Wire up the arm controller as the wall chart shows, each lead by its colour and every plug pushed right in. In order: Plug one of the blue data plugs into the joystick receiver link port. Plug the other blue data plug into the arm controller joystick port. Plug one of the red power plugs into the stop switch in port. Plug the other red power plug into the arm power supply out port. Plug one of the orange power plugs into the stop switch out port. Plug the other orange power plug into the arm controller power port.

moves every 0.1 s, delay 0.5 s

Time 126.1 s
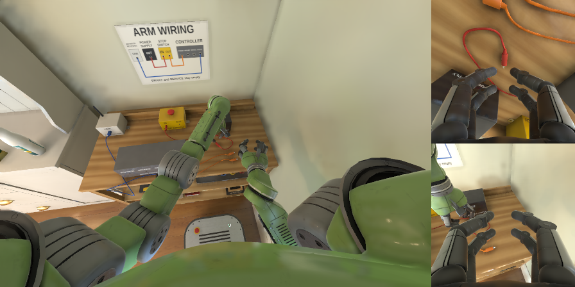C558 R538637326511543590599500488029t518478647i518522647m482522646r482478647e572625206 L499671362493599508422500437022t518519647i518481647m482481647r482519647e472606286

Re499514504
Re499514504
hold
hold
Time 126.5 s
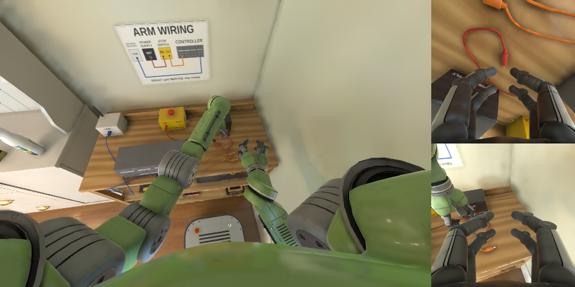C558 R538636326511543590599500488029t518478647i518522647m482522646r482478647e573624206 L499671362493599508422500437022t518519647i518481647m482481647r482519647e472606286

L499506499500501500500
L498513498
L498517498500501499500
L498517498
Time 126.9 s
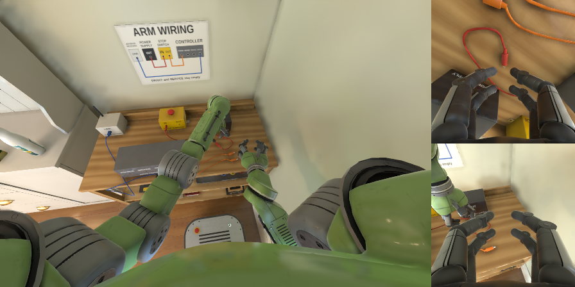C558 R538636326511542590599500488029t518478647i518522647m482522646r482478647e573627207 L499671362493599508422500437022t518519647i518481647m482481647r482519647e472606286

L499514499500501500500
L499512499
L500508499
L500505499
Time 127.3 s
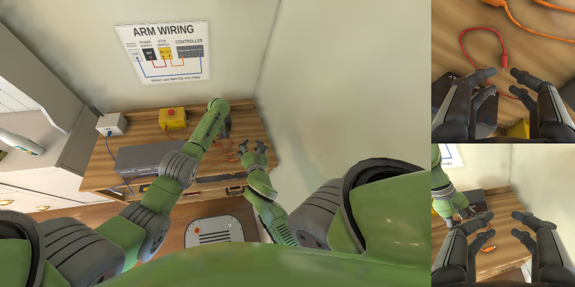C558 R538636326511543590599500488029t518478647i518522647m482522646r482478647e573627207 L498674362493599508422500438022t518519647i518481647m482481647r482519647e472607286

hold
hold
hold
hold
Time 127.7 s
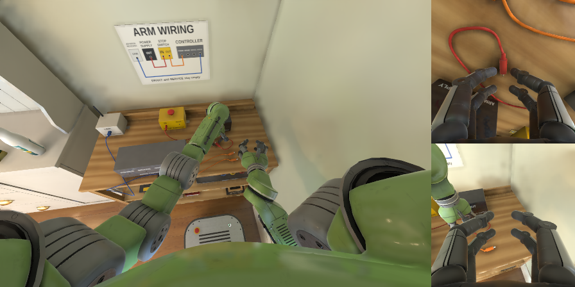C558 R538636326511543590599500488029t518478647i518522647m482522646r482478647e573627207 L498681362494600507421499439022t518519647i518481647m482481647r482519647e472609286

Lt500497500i500503500m500503500r500497500
Lt500495500i500505500m500505500r500495500
Lt500495500m500505500r500495500
Lt500495500i500505500m500505500r500495500
Lt500495500i500505500m500505500r500495500
L499500499t500495500i500505500m500505500r500495500
Lt500500499i500501500m500505500r500494500
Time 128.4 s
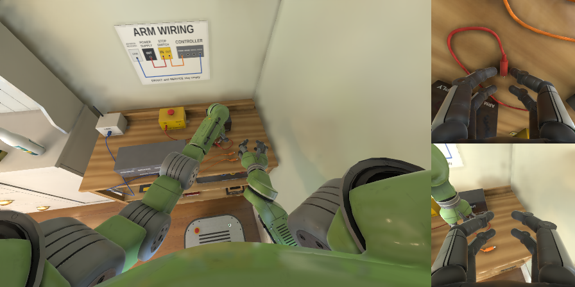C558 R538636326511543590599500488029t518478647i518522647m482522646r482478647e573627207 L498682362494600508421500439020t518518647i518482647m482482647r482518647e472610287

L499501499m500506500r500494500
Li500500499m500506500r500494500
Lt500491497i500512495m500510495r500490495
Lt500477489i500531483m500528481r500472481
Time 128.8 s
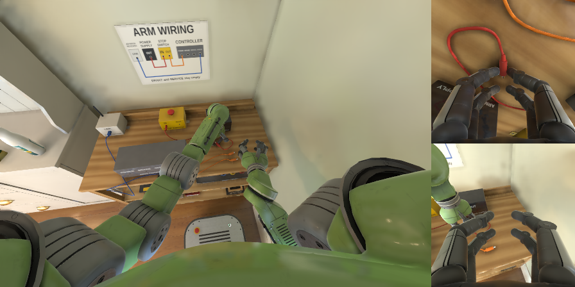C558 R538636326511543590599500488029t518478647i518522647m482522646r482478647e573627207 L498682362494600508421500439010t518512647i518486647m482488647r482512647e472610287

Lt500466479i500545467m500541464r500458464
Lt500465476i500548462m500544461r500456461
Lm500543462r500457462
Lm500542463
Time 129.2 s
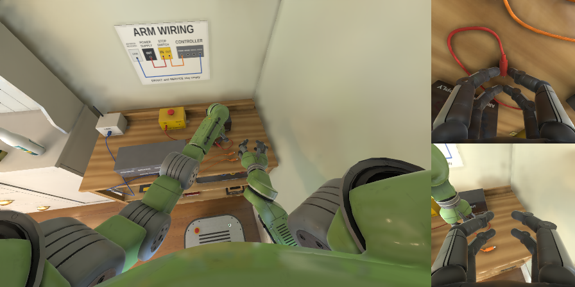C558 R538636326511543590599500488029t518478647i518522647m482522646r482478647e572627207 L498682362494600508421500439011t518513646i518487647m482493647r482507647e472610287

Lt500467477
hold
hold
L499496499
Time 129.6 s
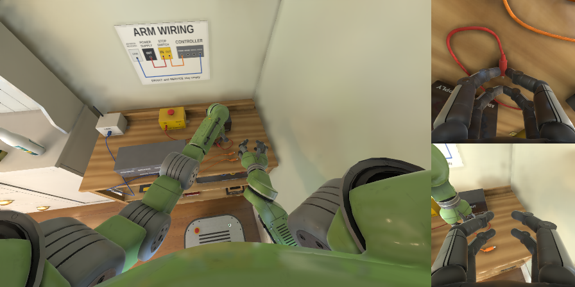C558 R538636326511543590599500488029t518478647i518522647m482522646r482478647e573627207 L498682362494600508421500439005t518509645i518489646m482496645r482504645e472610287

L499490499
L499484499
L500481500
L500480499501500499500
L499480499502500497500
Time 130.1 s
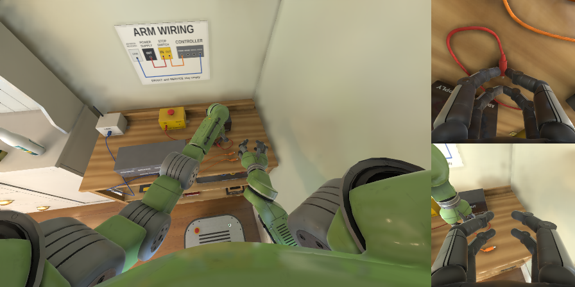C558 R538636326511543590599500488029t518478647i518522647m482522646r482478647e573627207 L498682362494600508421500439005t518509645i518489646m482496645r482504645e472610287

L498477499506501489500
L496474498512503481500
L495472496515504476500
L496471496515504475500
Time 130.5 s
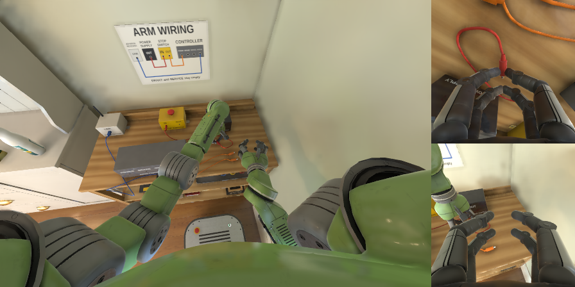C558 R538636326511543590599500488029t518478647i518522647m482522646r482478647e573627207 L498675362494599508421500439005t518509645i518489646m482496645r482504645e472608286

L496472496515504475500
R498499501500499500500 L496473496516504475500
R489496505501493500500 L495474495516503475500
R478491509501486500500 L495474494516503475500
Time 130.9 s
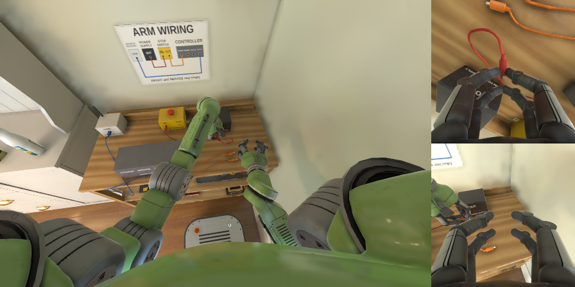C558 R538636326511543590599500488029t518478647i518522647m482522646r482478647e572627207 L498665362514597520422523442005t518509645i518489646m482496645r482504645e466611278

R467487513502479501500e477508502 L495474494516504475500e492509483
R460484517503475501500e484506501 L495475494516504475500e490519478
R458482519505473501500 L495480495514502480500
R460483519505473502500 L496486497510501486500
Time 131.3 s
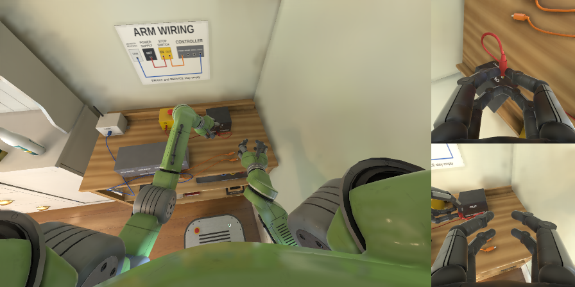C558 R537636327509543590600500490029t518478647i518522647m482522646r482478647e572627207 L498653361548579539434562456005t518509645i518489646m482496645r482504645e455619264

R468484515505478502500 L499493499505501492500
R476490512504485501500
R481499517503492501500
R483506523 L500499499
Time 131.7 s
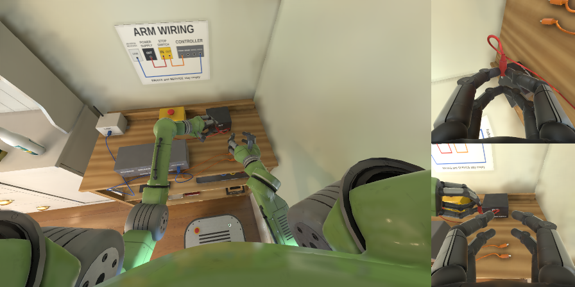C558 R522631333481540590598500520029t518477647i518522647m482522646r482478647e564629209 L496641359572547551459588476005t518509645i518489646m482496645r482504645e450625253

R488508519
R494506510
hold
hold
